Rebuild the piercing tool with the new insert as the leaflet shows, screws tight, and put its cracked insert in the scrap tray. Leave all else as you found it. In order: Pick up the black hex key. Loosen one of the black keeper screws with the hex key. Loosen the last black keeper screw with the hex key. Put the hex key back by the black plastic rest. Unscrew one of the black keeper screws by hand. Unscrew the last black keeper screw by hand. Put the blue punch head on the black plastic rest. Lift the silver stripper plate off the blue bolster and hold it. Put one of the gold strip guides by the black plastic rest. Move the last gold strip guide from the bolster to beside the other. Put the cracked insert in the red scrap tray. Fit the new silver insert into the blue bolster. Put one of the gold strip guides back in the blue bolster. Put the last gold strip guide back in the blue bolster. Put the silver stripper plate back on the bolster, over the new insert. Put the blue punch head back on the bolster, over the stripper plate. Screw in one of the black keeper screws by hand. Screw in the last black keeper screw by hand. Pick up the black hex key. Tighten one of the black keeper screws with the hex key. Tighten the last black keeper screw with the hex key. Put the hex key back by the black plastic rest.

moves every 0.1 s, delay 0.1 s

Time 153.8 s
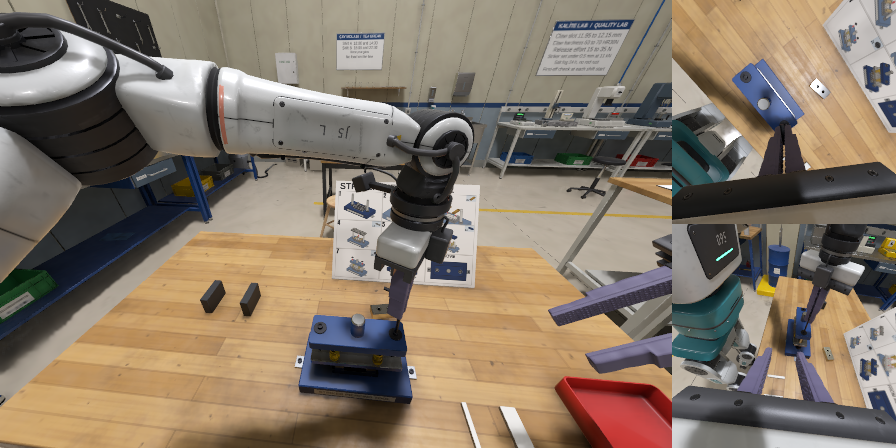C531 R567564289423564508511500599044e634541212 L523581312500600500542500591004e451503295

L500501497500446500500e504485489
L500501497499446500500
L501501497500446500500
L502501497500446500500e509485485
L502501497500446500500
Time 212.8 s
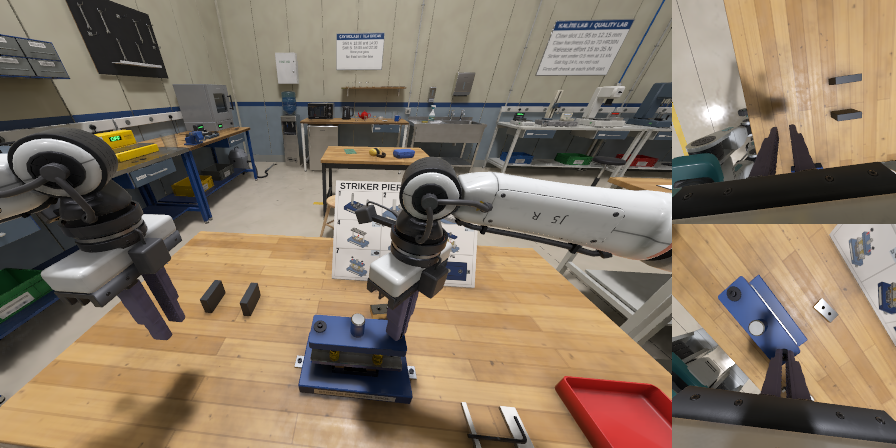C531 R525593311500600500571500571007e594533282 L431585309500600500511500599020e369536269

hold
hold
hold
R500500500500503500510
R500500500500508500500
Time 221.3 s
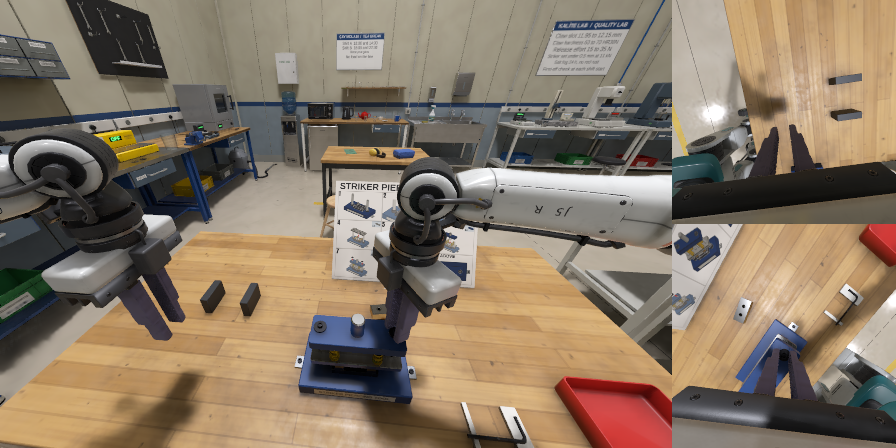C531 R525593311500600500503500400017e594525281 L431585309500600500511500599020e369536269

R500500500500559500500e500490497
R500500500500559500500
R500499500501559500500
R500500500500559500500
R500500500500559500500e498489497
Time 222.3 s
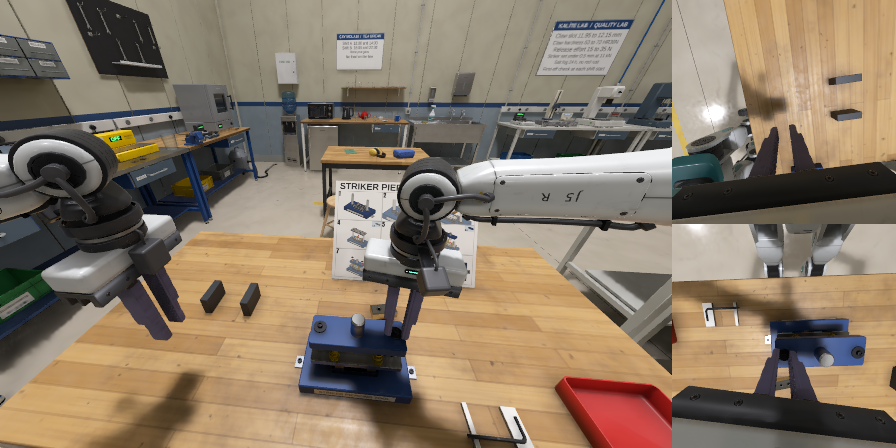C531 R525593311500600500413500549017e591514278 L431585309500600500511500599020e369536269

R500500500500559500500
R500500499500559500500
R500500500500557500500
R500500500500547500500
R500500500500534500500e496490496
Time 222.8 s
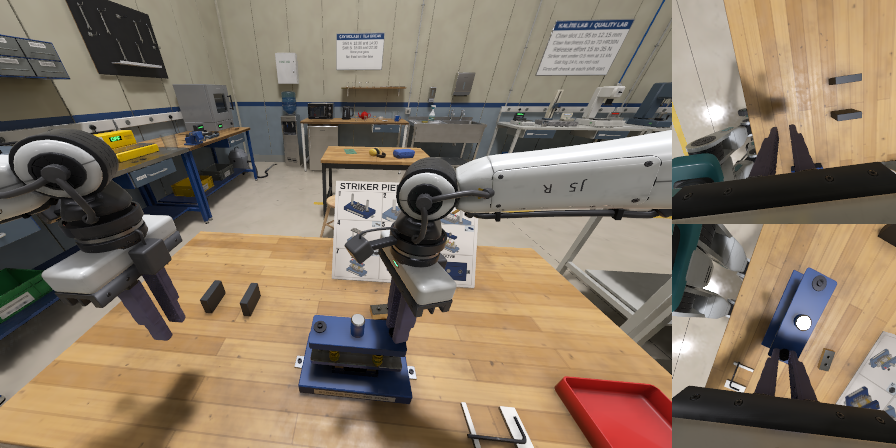C531 R525593311500600500509500600017e589508276 L431585309500600500511500599020e369536269

R500500500500519500500
hold
hold
hold
R500500500500497500482
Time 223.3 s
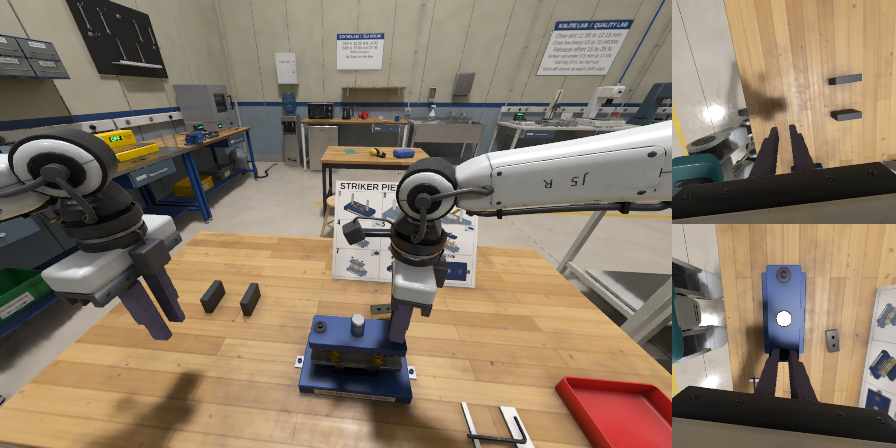C531 R525593311500600500525500597017e588506276 L431585309500600500511500599020e369536269

R500500500500492500500
R500500500500482500500
R500500500500471500500
R500500500500457500500
R500500500500446500500
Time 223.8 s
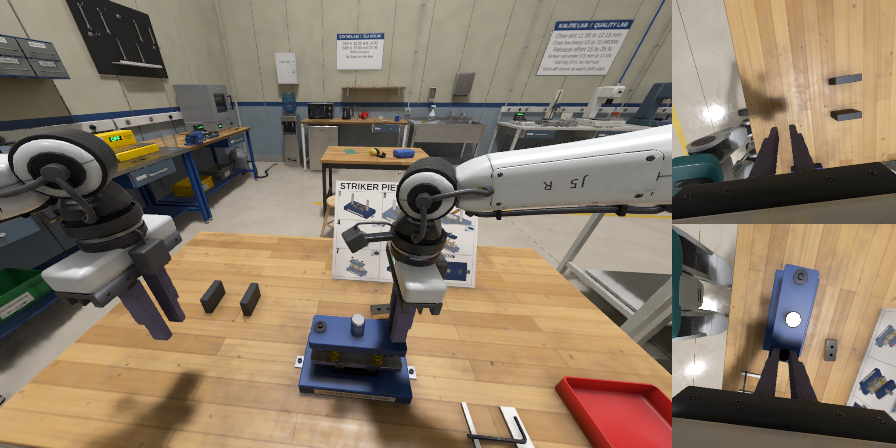C531 R525593311500600500481500598008e589509277 L431585309500600500511500599020e369536269

R500500500500442500500
R500500500500442500500
R500500500500441500500e503510503
R500500500499441500500
R500500500500441500500
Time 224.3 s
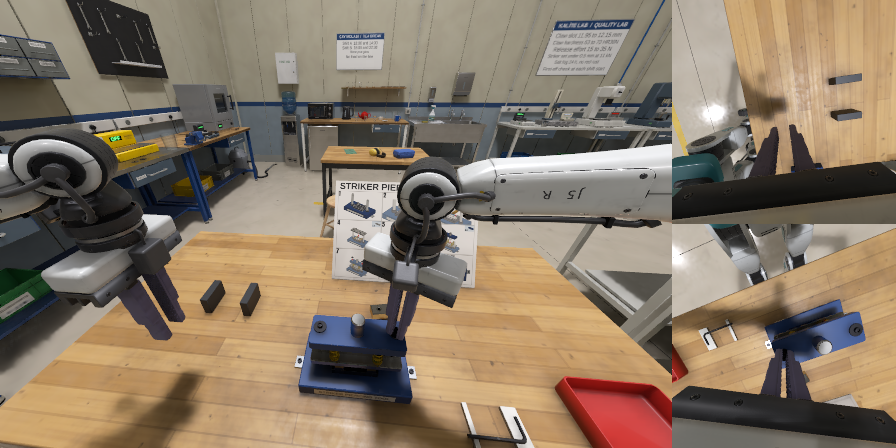C531 R525593311500600500407500537008e592516279 L431585309500600500511500599020e369536269

R500500500500441500500
R500500500500441500500
R500500500500441500500e501507502
R500500500500441500500
R501500500500441500500
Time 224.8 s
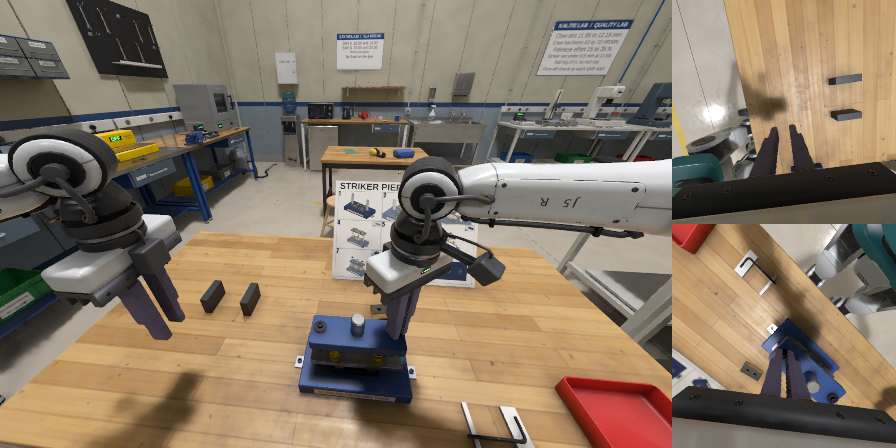C531 R525593311500600500425500434008e593521280 L431585309500600500511500599020e369536269

R501500500500441500500
R501500500500441499500
R501500500500442499500e499505502
R501500500500442499500
R501500500500441500500
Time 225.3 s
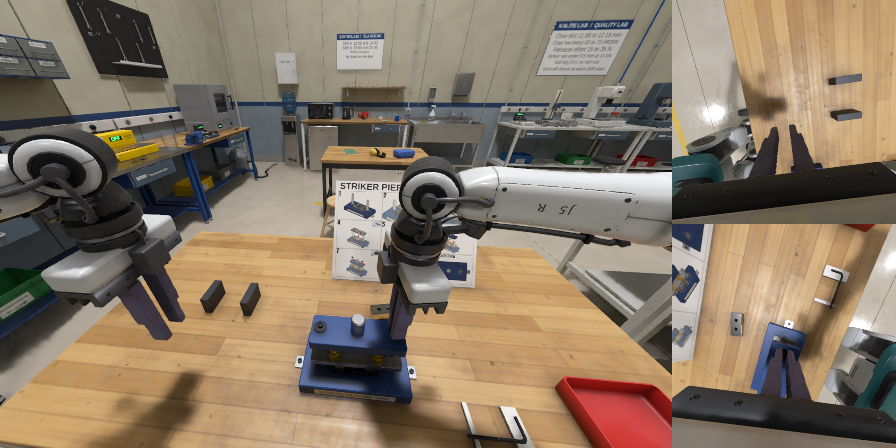C531 R525593311500600500526500403008e594526281 L431585309500600500511500599020e370536269

R501500500500441500500
R501500500500441499500
R500500500500441499500e498504502
R500499500500441499500
R500499500500441500500
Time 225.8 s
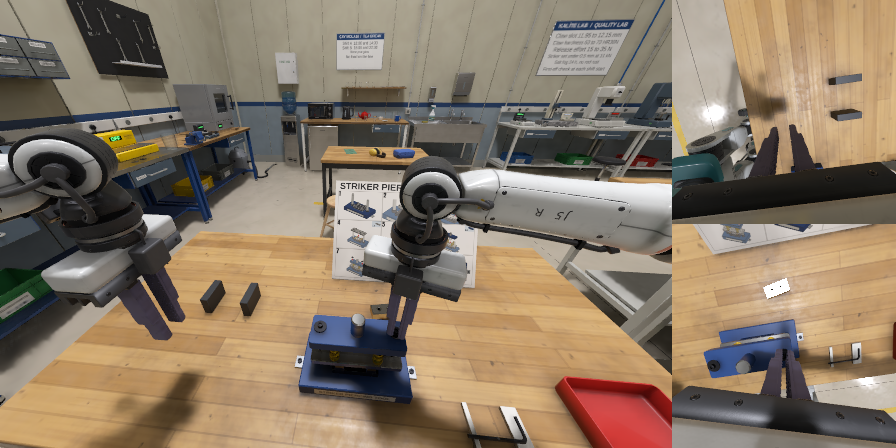C531 R525593311500600500598500480008e594530282 L431585309500600500511500599020e369536269

R500499500500441500500
R500499500500443499500
R500499500500453499500e499502501
R500500500500466500500
R500500500500481500500
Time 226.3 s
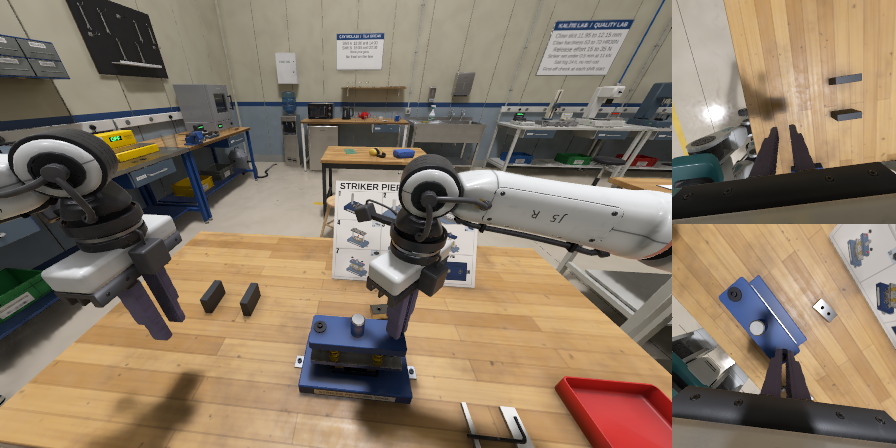C531 R525592311500600500571500571007e594532282 L431585309500600500511500599020e370536269

hold
hold
hold
R500501500
R500502500
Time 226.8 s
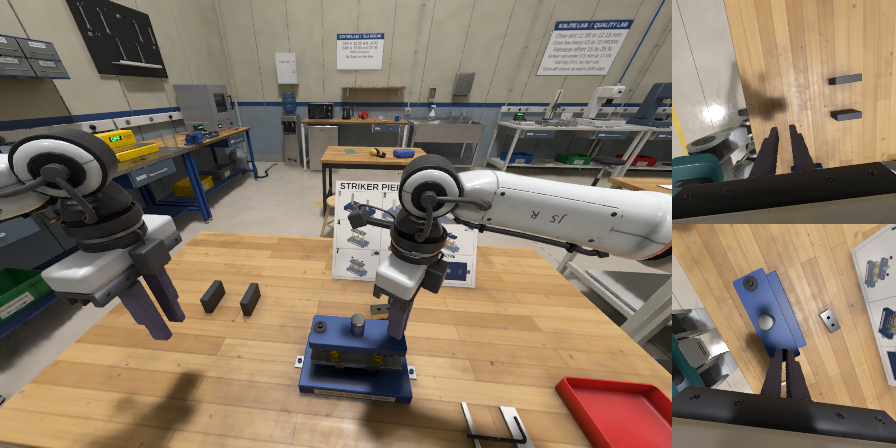C531 R525593311500600500563500578007e594533283 L431585309500600500511500599020e369536269

hold
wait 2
R500500500500500500512 L500500500500500500540
L500500500500500500540
L500500500500500500540
L500500500500500500540
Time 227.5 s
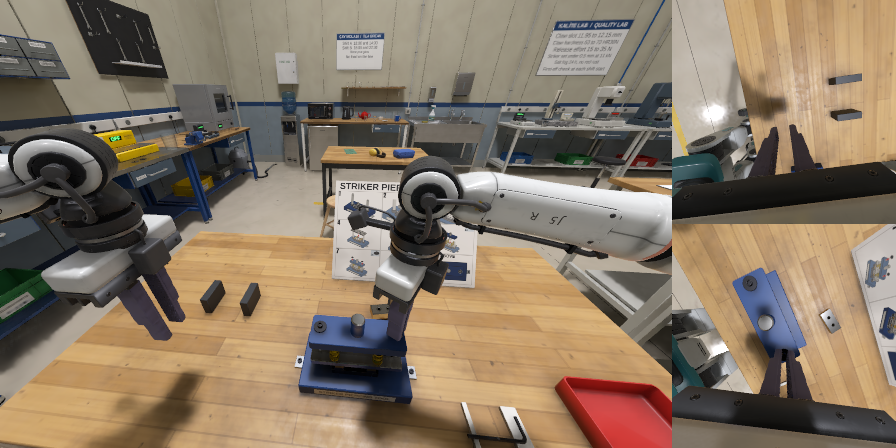C531 R525593311500600500563500578019e594533283 L431585309500600500511500599041e369536269

L500500500500500500522
hold
R502493499500502500500 L508500500
R504480498500505500500 L523499501
R512477497500515500500 L537499503e520489528
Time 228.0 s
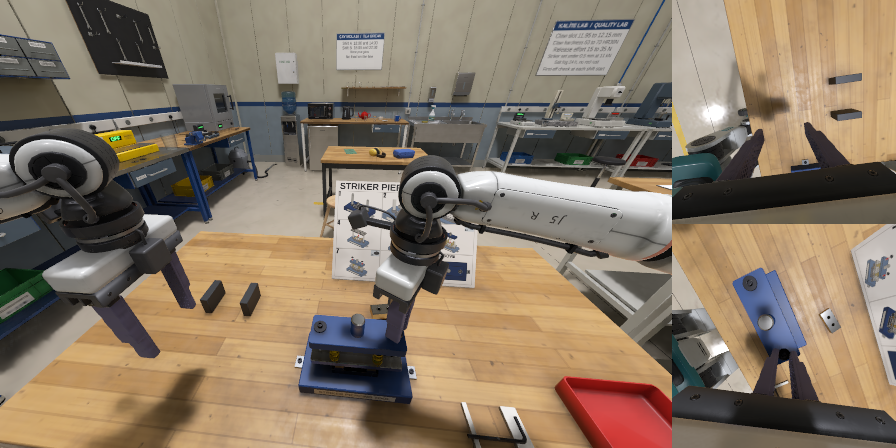C531 R526591311500600500564500577019e594531282 L433585309500600500510500599074e372535273

R522486494500528500500 L547499504e527486534
R529496491500536500500 L552498504
R531499490500539501500e526496480 L553498503
R531500491500539500500e527496478 L552498504
R530500491500539500500e524499479 L552499504
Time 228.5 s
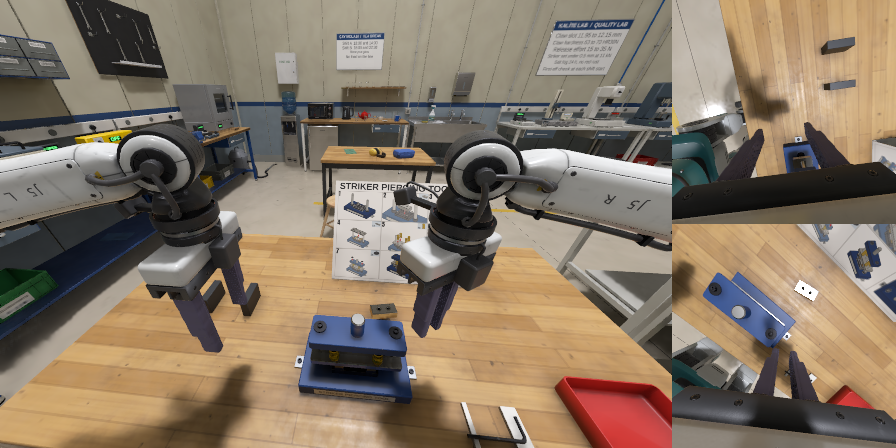C531 R539585307500600501596500528019e607528272 L460584311500600499511501599074e391528292

R530500490499539500500e523499478 L552499504
R531499490499539500500 L552499504
R531499491500539500500 L552498504
R530500491500539500500 L552498503
R530500491499539500500 L552501503
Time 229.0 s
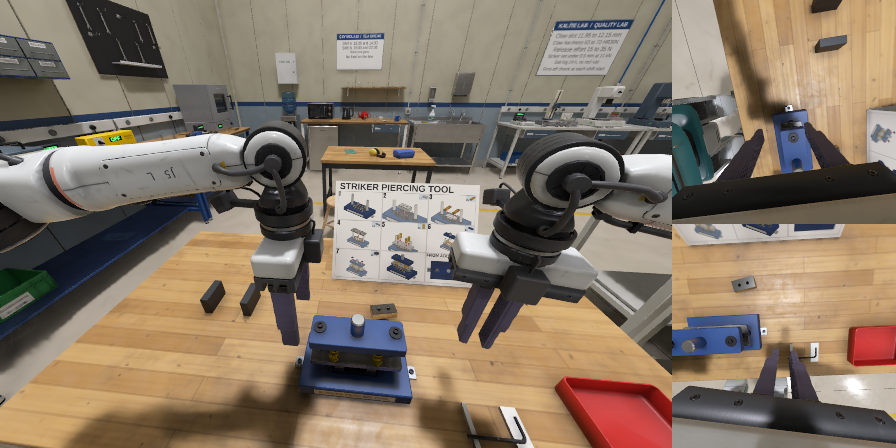C531 R555585302500600501590501456019e619529259 L488583312500600499510501599074e417525304

R531499490499539500500 L550505504
R531499490500539500500e515500473 L539510504
R530500491500539500500 L521516502
R529499491500539500500 L507515501
R529499491499538499500 L501509501
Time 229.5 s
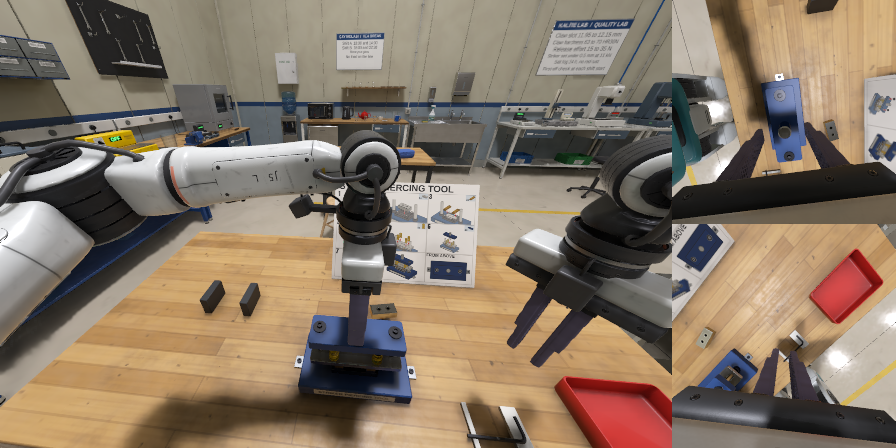C531 R572585296499600501536501407019e627531244 L508588313500600499510501599074e433527307

R526500492499533499500 L500504500
R520500494500526500500 L500502500
R513500496500516500500
hold
R501500500500501499500
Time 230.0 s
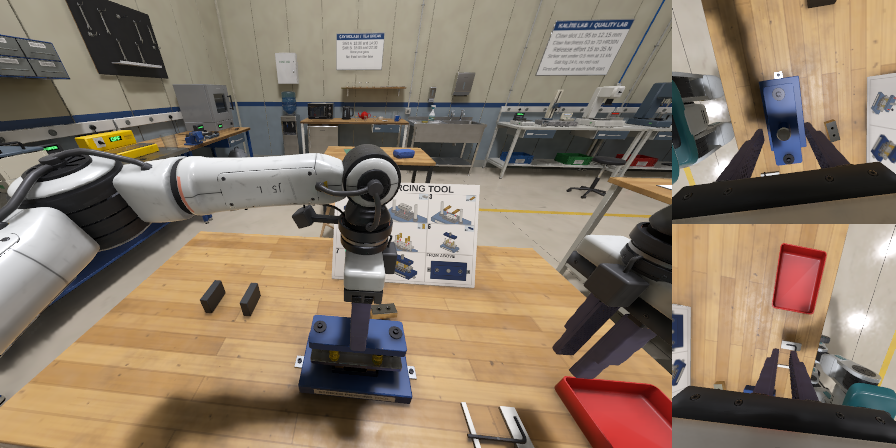C531 R583585293500600500489500401019e630533236 L508590313500600500511500599074e433527307

hold
R500500500500500500500 L500500500
L500507500
L500519500
L500525500501501501500e502509502
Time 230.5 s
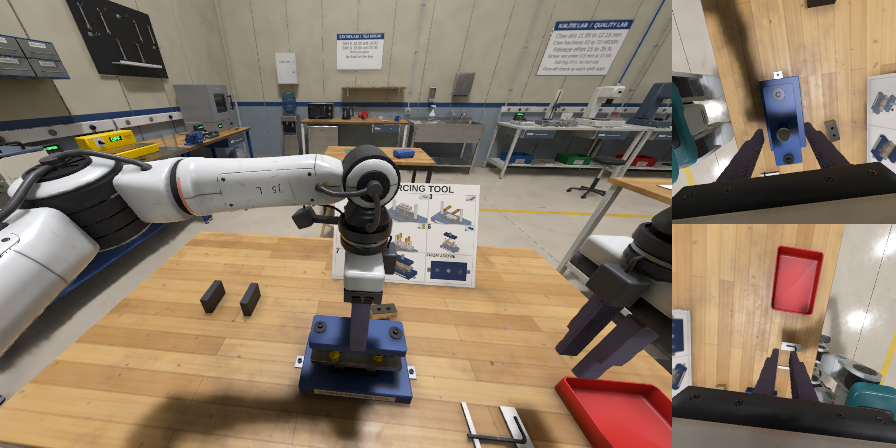C531 R583585293500600500489500401019e630533236 L508592313500600500511500599074e433529307

L500523500e500506501
L501515500500500500500
L500507500
hold
hold
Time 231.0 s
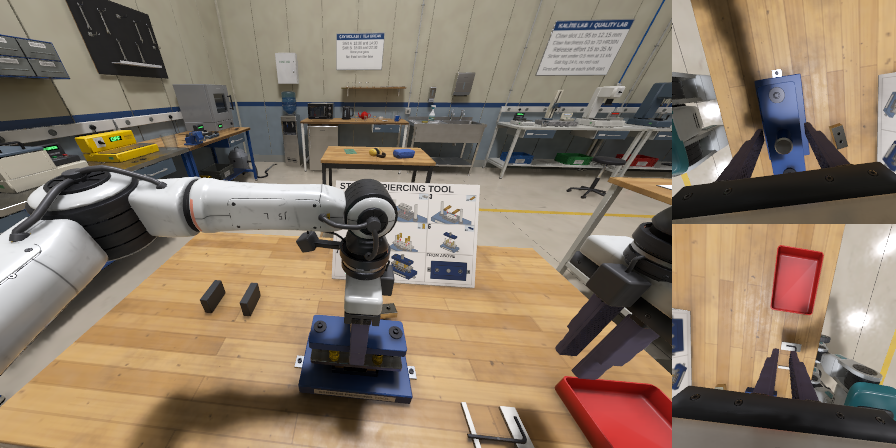C531 R583585293500600500489500401019e630533236 L508601313500600500511500599074e433531307

hold
L500500500500500500460
L500500500500500500460
L500500500500500500460
hold
L500500500500500500460
L500500500500500500490
L500498500500500500490
L500494500500500500490
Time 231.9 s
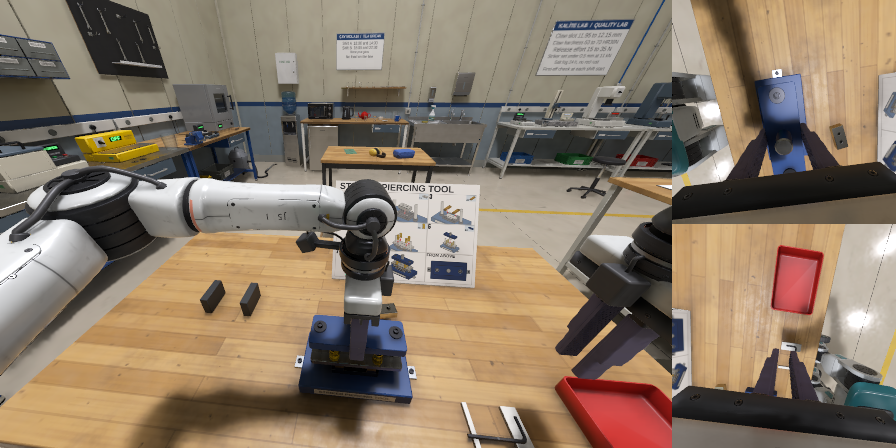C531 R583585293500600500489500401019e630533236 L508601313500600500511500599058e433531307

L500491500
L500488500
L500487500
L500488500
hold
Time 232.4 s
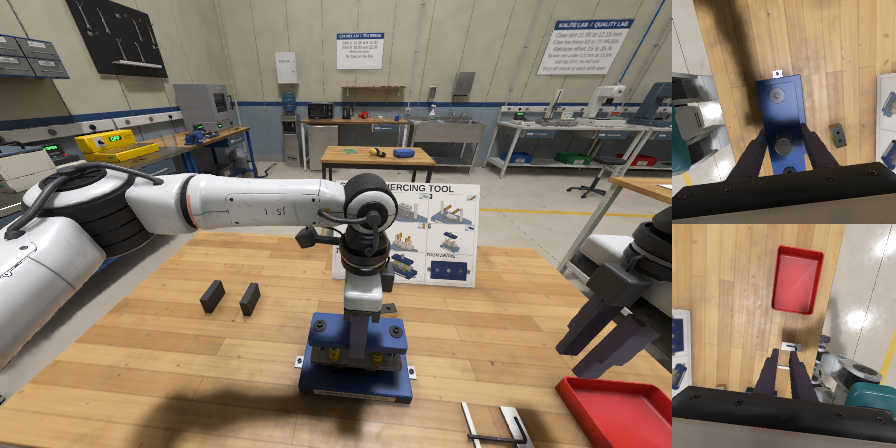C531 R583585293500600500489500401019e630533236 L508598313500600500511500599058e433530307

L500492500
hold
hold
hold
L500482500
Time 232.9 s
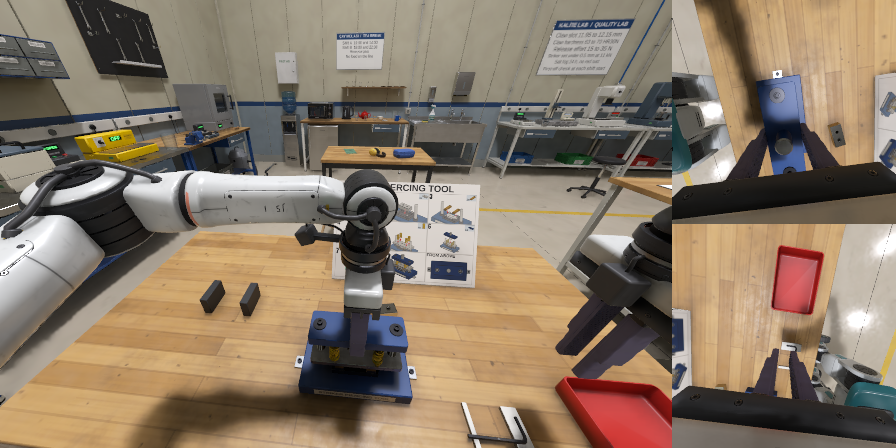C531 R583585293500600500489500401019e630533236 L508598313500600500511500599058e433530307

L500469500
L500461499
L499458499
L488464506
L475476513
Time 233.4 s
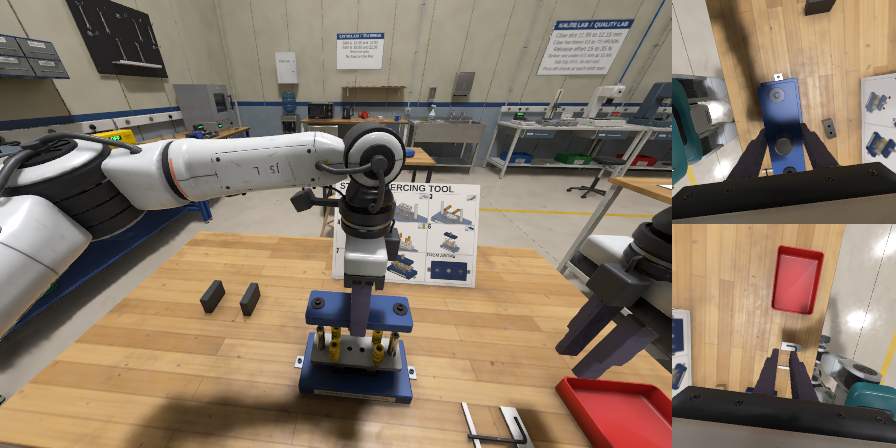C531 R582585293500600500489500401019e630533236 L506581314500600500511500599058e432522305

L463493518
L458503521
L456508522
L457508522
L457508521
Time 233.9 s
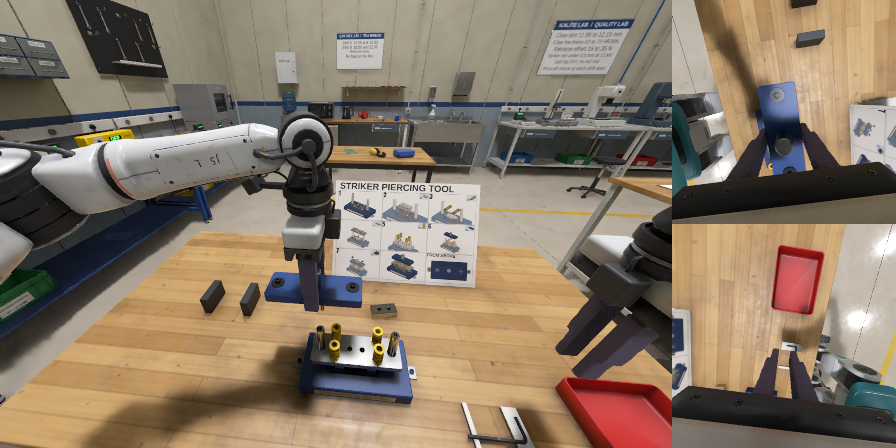C531 R583585292500600500489500401019e630533236 L484584326500600500511500599058e414527303

L457507522
L457507522e472507489
L457508522e475506489
L457507521e478505489
L457507521e480506489
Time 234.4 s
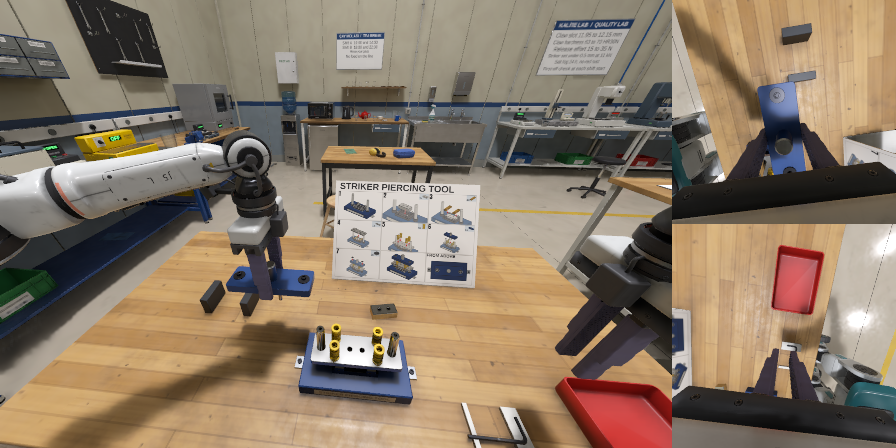C531 R583585292500600500489500401019e630533236 L458591340500600500511500599058e399532297

L457507522e483506490
L457507522e485506491
L457507522e487507492
L458509521501501501500e490504493
L464516518
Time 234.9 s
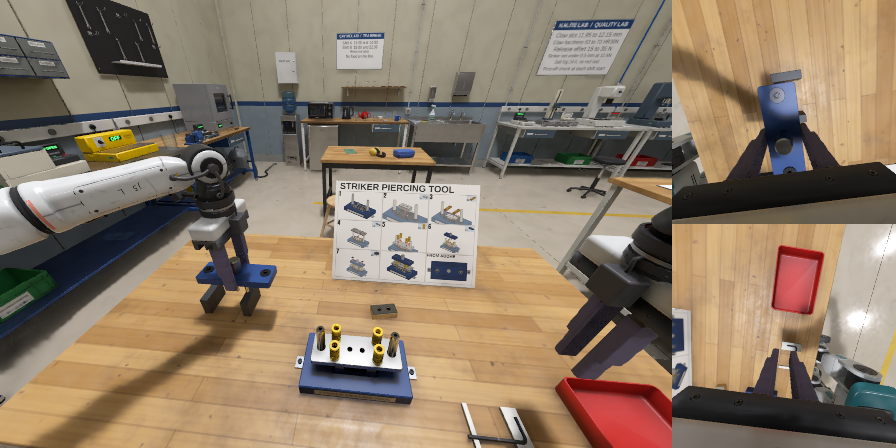C531 R583585292500600500489500401019e630533236 L435599352500600500512500599058e391536293

L473523514
L485522507
L495516502
L502506500
L503500499500500500500
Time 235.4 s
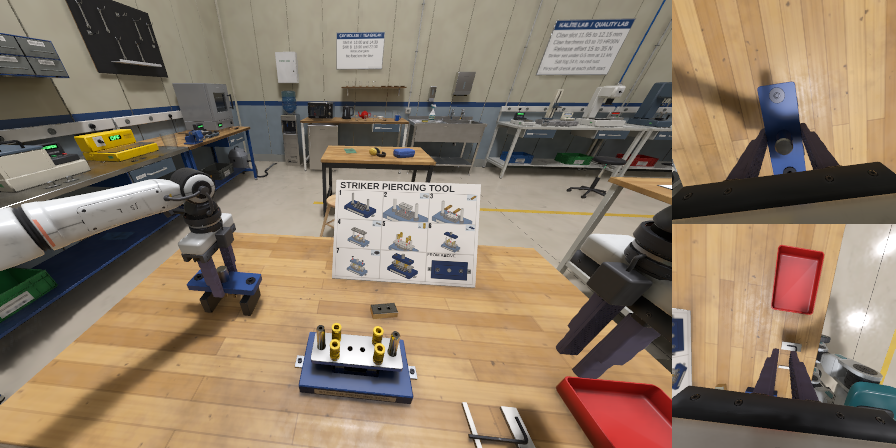C531 R583584292500600500489500401019e630533236 L429610356499600500512500599058e389541292

hold
L501496499
hold
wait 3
L500493499
L501492498
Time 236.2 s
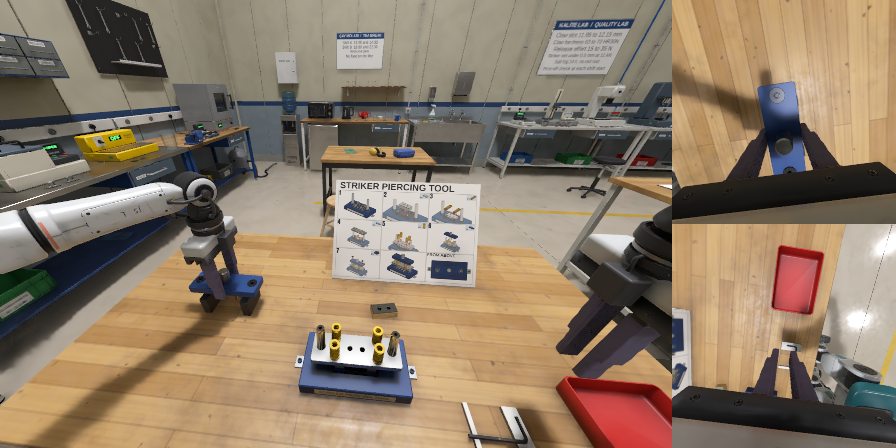C531 R583584292500600500489500401019e630533236 L430611356500600500512500599058e389541292

hold
hold
hold
L500501499
L500506499
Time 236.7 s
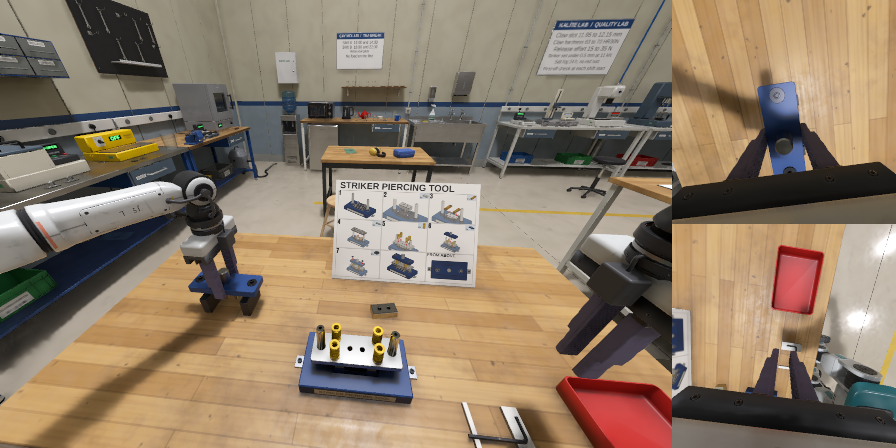C531 R583584292500600500489500401019e630533236 L430610355500600500512500599058e389541292

L499506499500499500500
L500501500
hold
hold
hold
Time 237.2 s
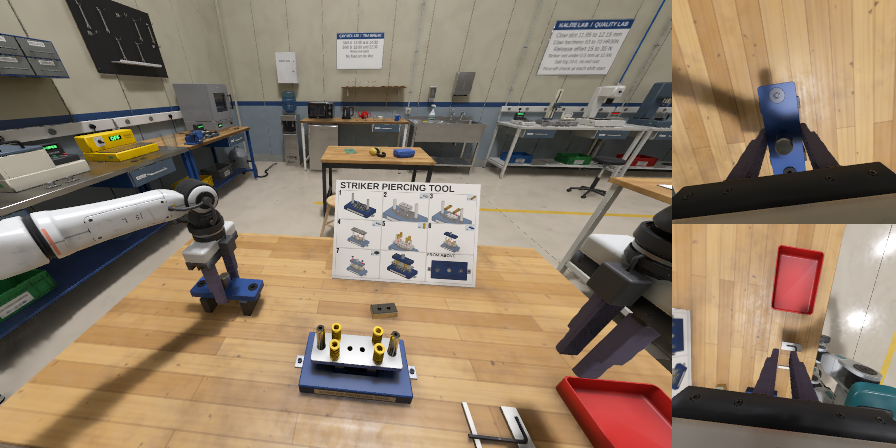C531 R583584292500600500489500401019e630533236 L429614355500600500511500599058e389542292

L501500499500500500516
hold
hold
hold
hold
hold
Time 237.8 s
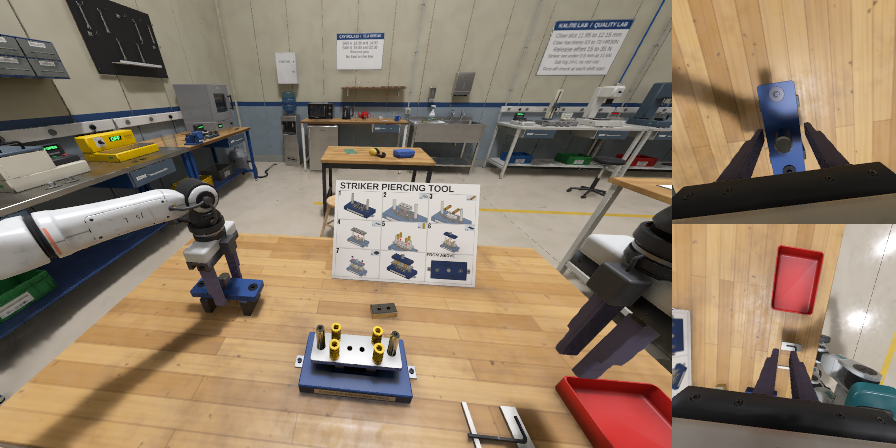C531 R583584293500600500489500401019e630533236 L430614356500600500511500599074e389542292

L499499499
L499486499
L500471499
L504460498
L509457495
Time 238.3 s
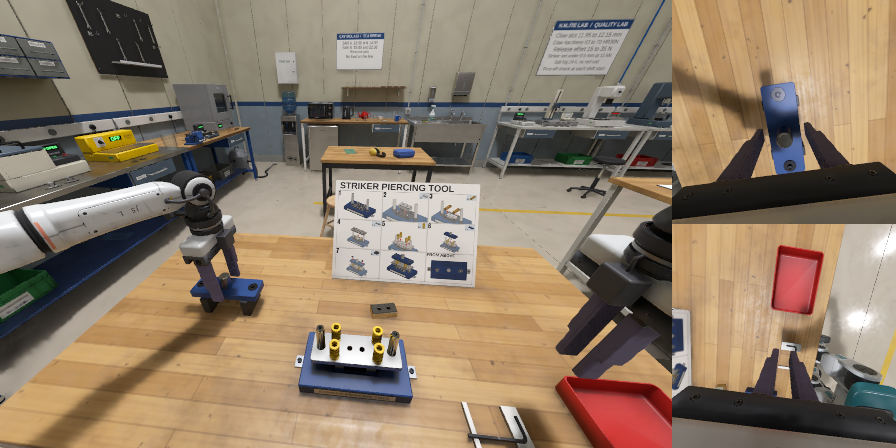C531 R583584293500600500489500401019e630533236 L430603355500600500511500599074e389539292

L524469488
L538485480e507490504
L544494477e510493507
L546496477e512495508
L546497476e516494510
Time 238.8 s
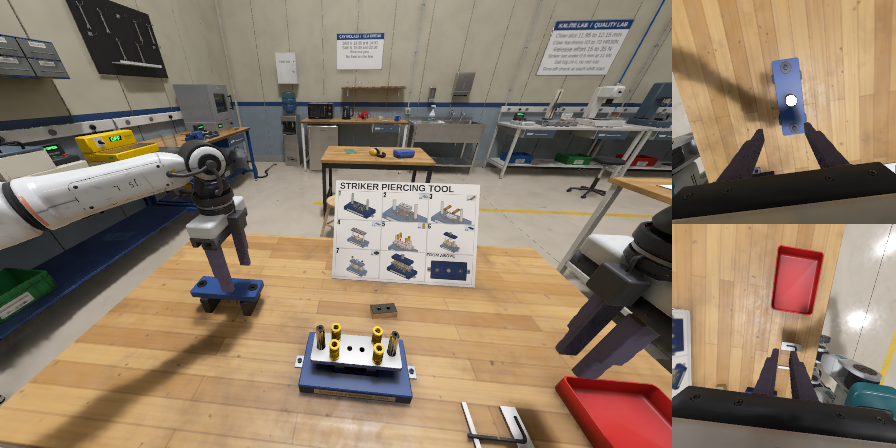C531 R583585293500600500489500401019e630533236 L447594346499600501511499599074e393534295

L546496476e517495510
L546495477
L546496477
L546496477
L546495477500500499500
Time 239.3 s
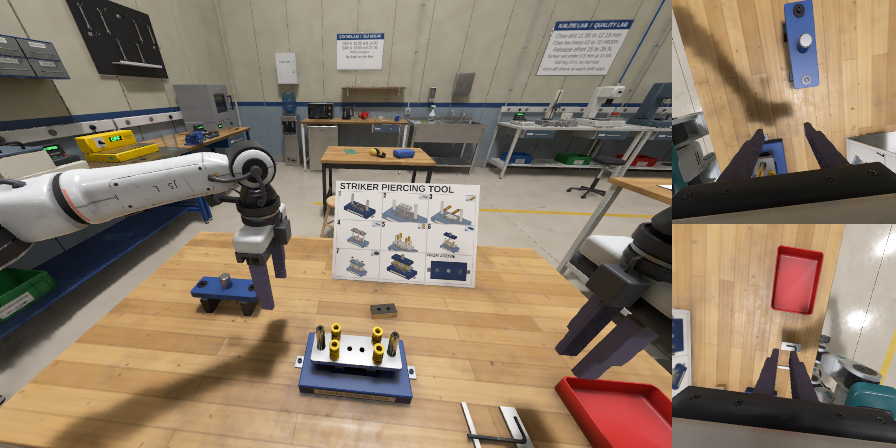C531 R583585293500600500489500401019e630533236 L471592333499600500511500599074e406531301

L545496476
L545498476
L546502477
L545507478e535496507
L540517480e533502506
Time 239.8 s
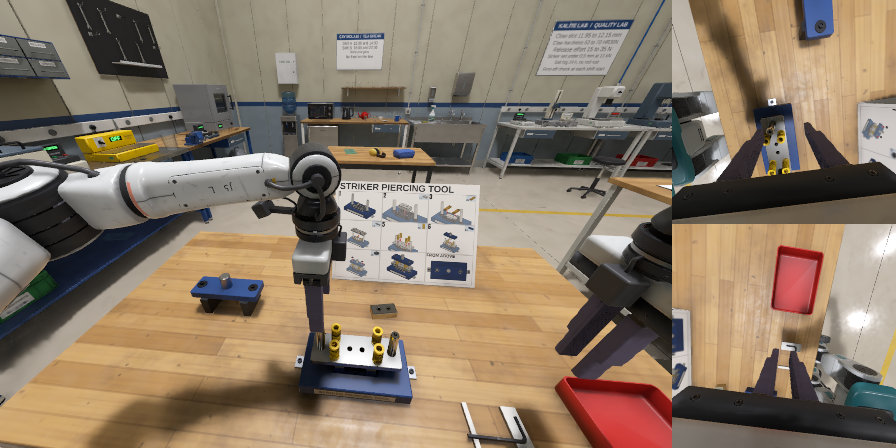C531 R583585293500600500489500401019e630533236 L496592320500600500511500599074e425529306

L533524483
L521525489
L509521496
L502513499
L500506500
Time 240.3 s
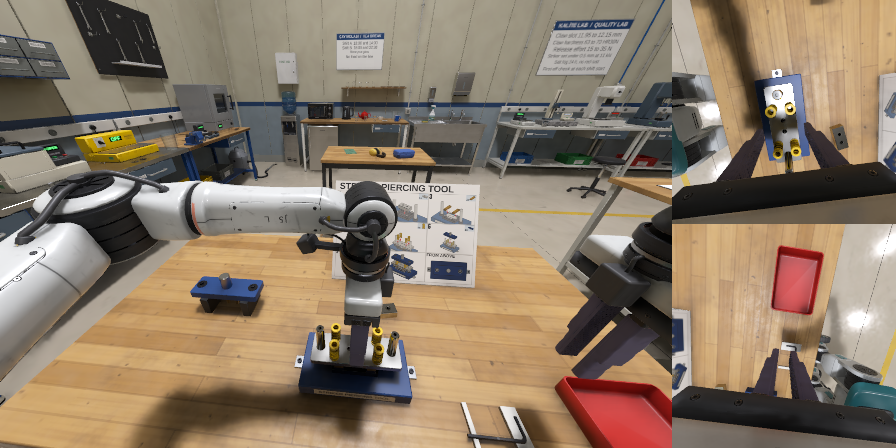C531 R583585293500600500489500401019e630533236 L508603313500600500511500599074e434534308

hold
L500501500
hold
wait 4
L499501501
L499502501
